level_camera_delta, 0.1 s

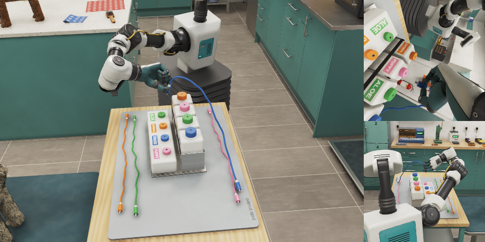R -55 640 1147, 85 46 -26, 25 8 96, 2, tips 18 34 107, 18 56 109, 7 45 63, -10 43 56, -22 41 51. Base. Camera 1741, -2 57 82, 100 3 0

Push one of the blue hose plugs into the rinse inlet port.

R500501499500500500498t502524485i507472475m500500500r500499500l501499501 B488477519
